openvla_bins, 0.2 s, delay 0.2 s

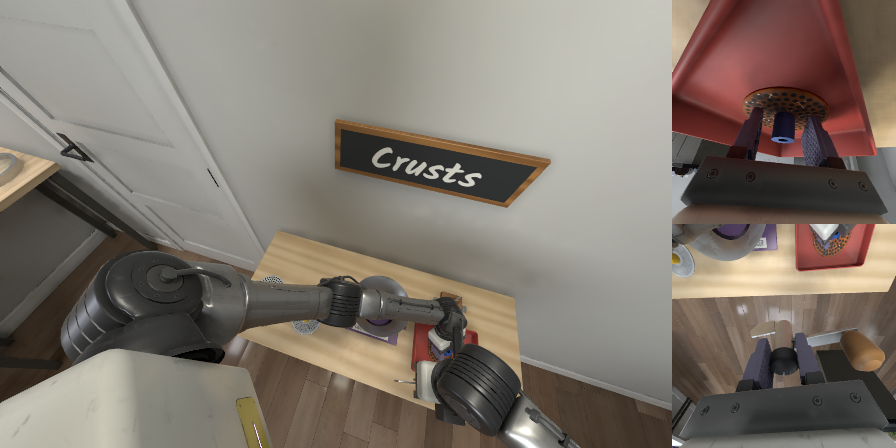R 180 302 448, 0 55 83, 99 13 -9, 29. L 344 392 748, 20 82 54, 89 -38 26, 49. Base. Camera 1689, 0 -55 -83

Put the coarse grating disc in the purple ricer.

128 128 128 128 128 128 3 127 117 113 127 129 129 134 128 128 128
